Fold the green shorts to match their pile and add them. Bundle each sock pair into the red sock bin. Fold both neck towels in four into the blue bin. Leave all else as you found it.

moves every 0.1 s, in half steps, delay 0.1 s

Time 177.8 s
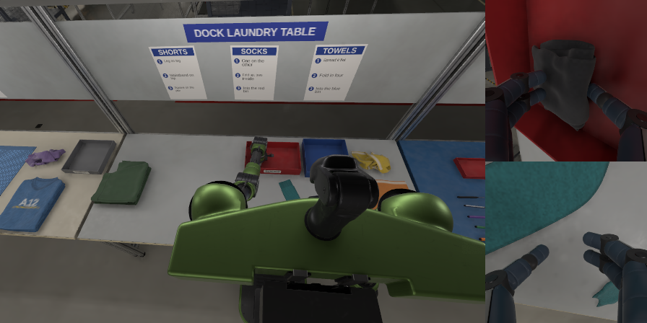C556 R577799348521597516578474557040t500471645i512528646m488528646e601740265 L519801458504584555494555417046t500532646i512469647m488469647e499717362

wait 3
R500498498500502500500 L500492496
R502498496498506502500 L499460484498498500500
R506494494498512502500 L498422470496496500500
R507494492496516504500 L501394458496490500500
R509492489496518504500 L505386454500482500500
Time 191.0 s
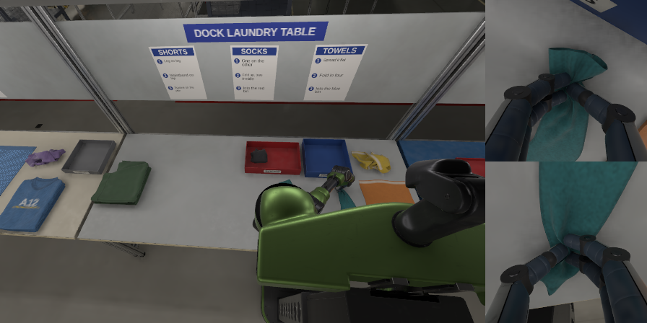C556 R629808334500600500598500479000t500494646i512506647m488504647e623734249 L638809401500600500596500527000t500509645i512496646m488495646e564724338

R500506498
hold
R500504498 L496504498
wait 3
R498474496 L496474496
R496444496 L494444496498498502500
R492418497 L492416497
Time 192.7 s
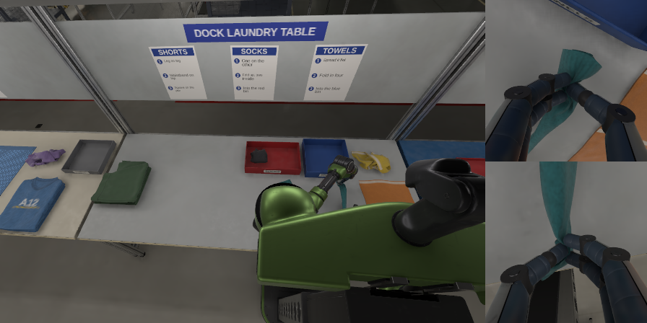C556 R625786334500600500598500479000t500494646i512506647m488504647e627732245 L634786401499600499596501528000t500509645i512497646m488495646e558729333

hold
hold
hold
hold
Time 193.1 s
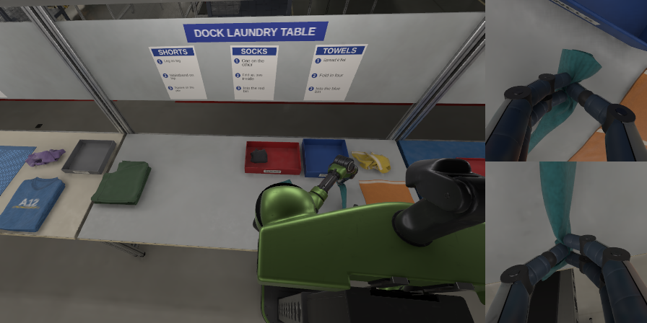C556 R625786334500600500598500479000t500494646i512506647m488504647e627732245 L634786401499600499596501528000t500509645i512497646m488495646e558729334

hold
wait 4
R496496498 L496496498
R480478499 L486478499
R462460501 L472458502
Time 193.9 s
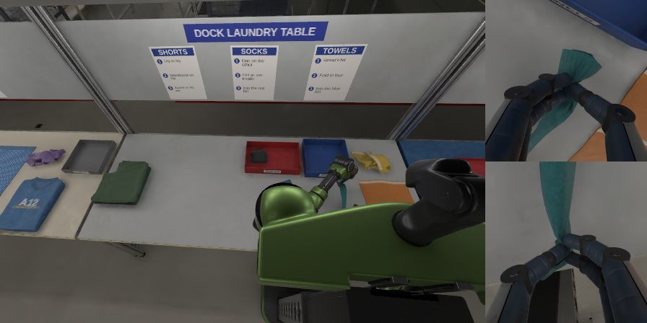C556 R624785334500600500598500479000t500494646i512506647m488504647e627732245 L634786401499600499596501528000t500509645i512497646m488495646e558729333

R444446502500498502500 L458444503502502498500
R434444503 L448444502
R426454503 L440452500
R420464504 L434464503
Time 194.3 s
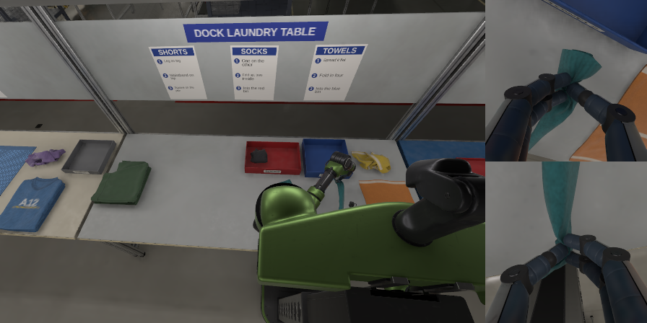C556 R614777334500600500598500480000t500494646i512506647m488504647e637733246 L627777402501600500596499527000t500509645i512497646m488495646e554732332

R416476504 L424476504
R412484504 L418484506
R412490504 L414490504
R412494502 L412494504
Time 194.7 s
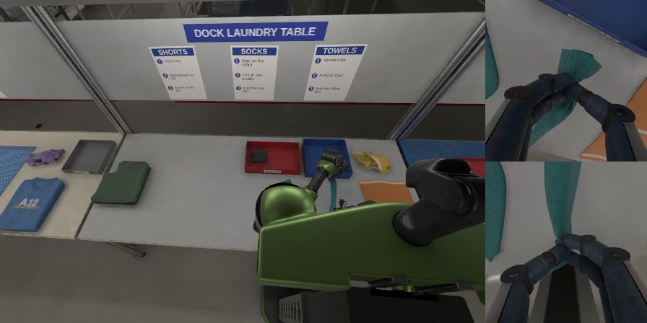C556 R601774336500600500598500480000t500494646i512506647m488504647e648735253 L614774403501600500596499527000t500509645i512497646m488495646e547735329

R412496502 L412496504
R414500502 L412500502
R414510502 L414510504
R416522502 L416524504
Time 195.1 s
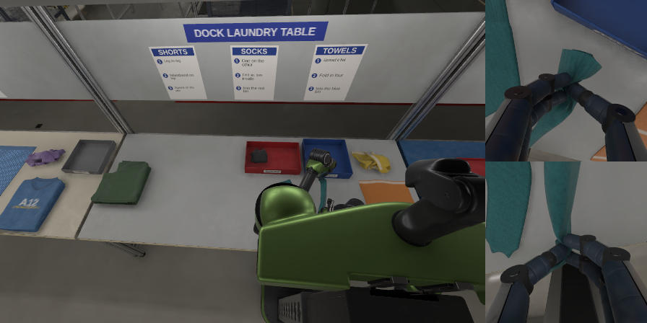C556 R587774337500600500598500480000t500494646i512506647m488504647e651738264 L600774404501600500596499527000t500509645i512497646m488495646e541737326

R420534502 L420534504
R424540502 L422542504
R426544503 L426546503
R426546503 L426548503
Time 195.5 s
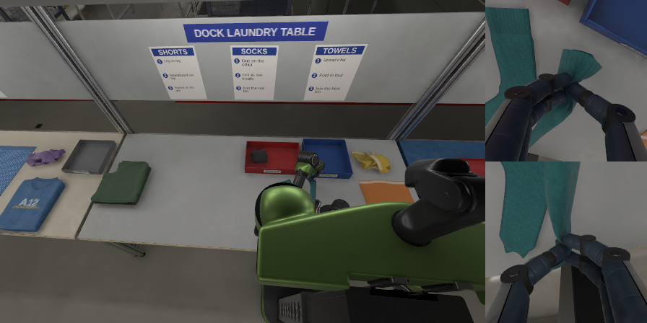C556 R576779337500600500598500480000t500494646i512506647m488504647e650740270 L589779405501600500596499527000t500509645i512497646m488495646e537739323

R428548503 L428550503
R428550501 L428550501
R428550501 L430550503
R428550501 L428550503500500502500
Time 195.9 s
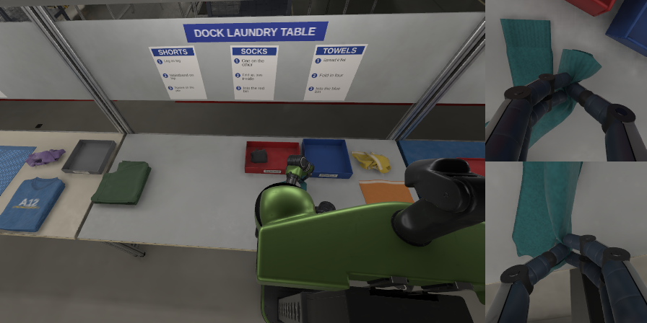C556 R563788338500600500598500480000t500494646i512506647m488504647e645742279 L575788406501600500596499527000t500509645i512497646m488495646e531740319

R426544503 L426546503
R424540504 L424540504
R430542503 L430542501
R440550500 L440550500
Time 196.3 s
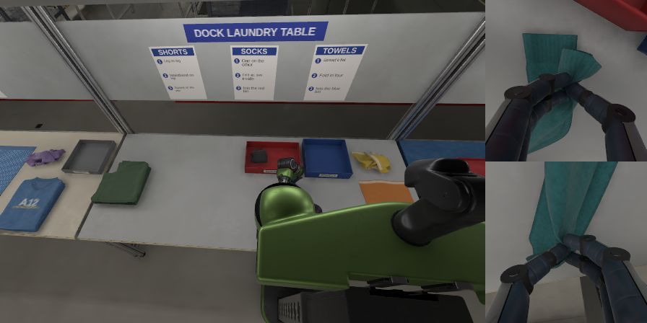C556 R552795339500600500598500480000t500494646i512506647m488504647e640743284 L565795407500600500596500527000t500509645i512497646m488495646e529741318

R468562498 L466562500
R494568498 L494568498
R508552497 L508552499
hold
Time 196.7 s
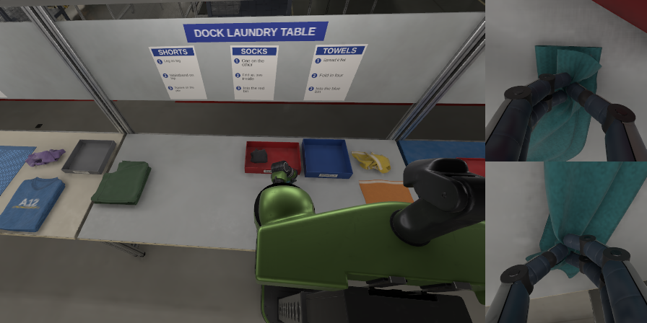C556 R547806339500600500598500480000t500494646i512506647m488504647e636743288 L560806407500600500596500527000t500509645i512497646m488495646e528741318

R504510498
hold
hold
hold
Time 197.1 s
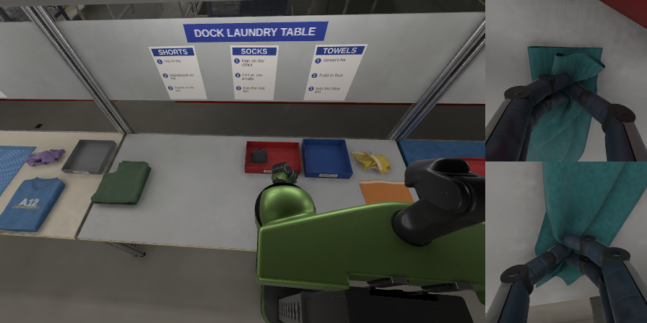C556 R547807339499600500598501480000t500494646i512506647m488504647e636743287 L560807407500600500596500527000t500509645i512497646m488495646e528741318

L500500498
hold
L502500498
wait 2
Rt500521487i500483491m500485491 L502502498t500479488i500515492m500515492
R502502498500502500500t500503495i500500497m500501497 Lt500496496i500498498m500499498
Rt500481500i500519500m500517500 L502502498t500516500i500481500m500480500
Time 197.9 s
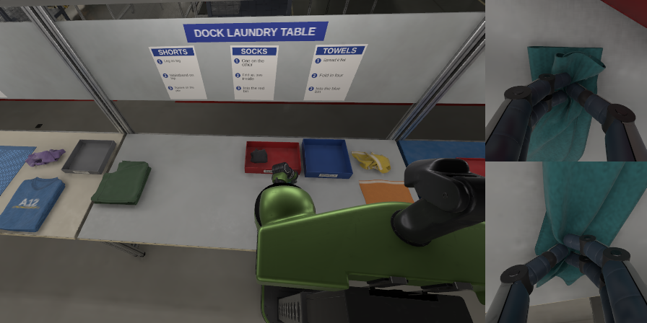C556 R547807339499600500598501480000t500494645i512506647m488505646e636743287 L560808407500600500596500527000t500509645i512497646m488494646e528741318

R502504500500502498500t500474501i500520500m500524501 L502502498500498498500t500524501i500475501m500480501
R502502500t500472501i500524501m500526501 L504502500t500526501i500474501m500476501
Rt500484500i500514500m500515500 Lt500515500i500481500m500484500
R504500498502500500500t500495500i500510500m500507500 Lt500505500i500486500m500488500
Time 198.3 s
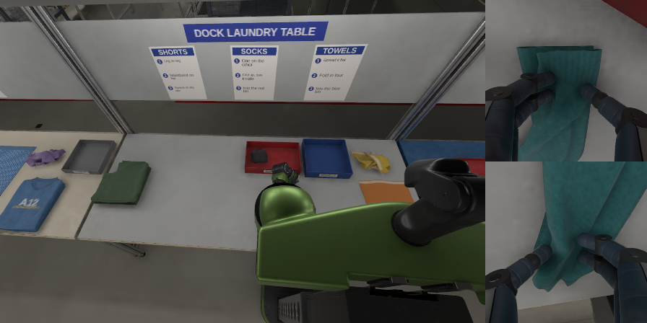C556 R547808339500600500598500479043t500468645i512527646m488528646e636743288 L561808407500600500596500528041t500532645i512473646m488473646e528741318

Rt500501500i500506500 L502500498i500490500m500491500
R504500498 L504500498
R504500498 Lt500499500i500500501m500501500
R506500498 L504500500t500495499i500506500m500507500
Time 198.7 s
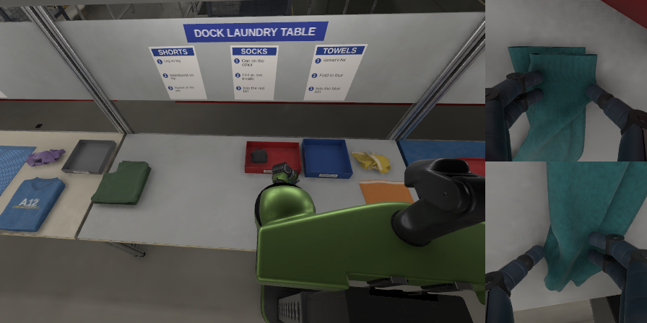C556 R548808339500600500598500479049t500466645i512534646m488532647e636743287 L561808407500600500596500528050t500532645i512465646m488465646e528741318

Ri500499500 Lt500491498i500510499m500511499
Ri500498500 L504500500t500489498i500511499m500511499
R504498498 L504500500t500493499
R506498498i500498500 Lt500498500
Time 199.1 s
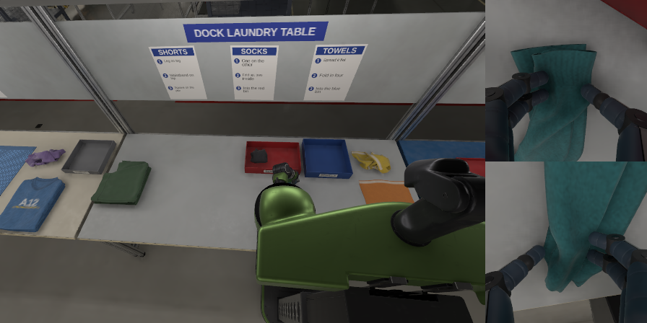C556 R548808339500600500598500479049t500466645i512533646m488532647e637743287 L562808407500600500596500528031t500523643i512475645m488475645e528741318

L504500500t500500501m500502500
R504500498 Lt500501501i500500501m500501501
R504500498 L504498500t500502501m500500501
hold
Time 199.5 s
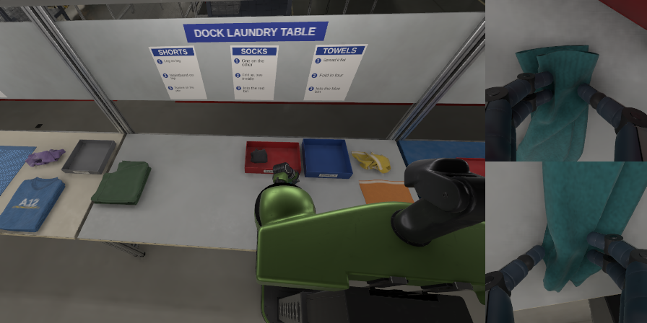C556 R549808339500600500598500479048t500466645i512532646m488532647e637743286 L562808407500600500596500528028t500522644i512477646m488477646e528741319

Lt500501501
hold
Lt500501500
Lt500501500
hold
hold
hold
R502500500
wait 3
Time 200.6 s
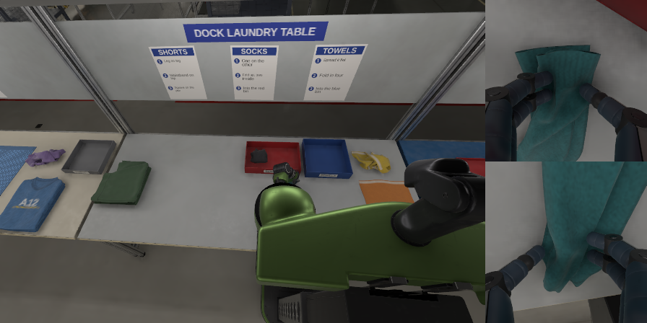C556 R550808339500600500598500479048t500466645i512532646m488532647e637743286 L562808407500600500596500528031t500524645i512476646m488477646e528741319

hold
R502498498
R502490498e500492500 L502492498e500492500
R500474498e500476500 L502476498e500476500
R500456498e500460500 L502456498e500460500
R500440498e500450500 L500440498i500499500e500450498
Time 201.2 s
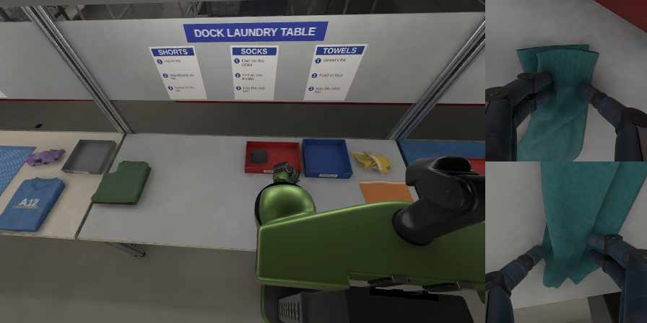C556 R550805339500600500598500479048t500466645i512532646m488532647e638741286 L562805407501600500596500528031t500524645i512476646m488477646e528738318

R500436498e500446500 L500436498t500505501i500496501m500495501e500446500
R500438498e500446500 L500438498t500508501i500492501m500491501e500446500
R500442498e498446500 L500442498m500492500e500446500
R500446498e498446500 L500446498e500446500
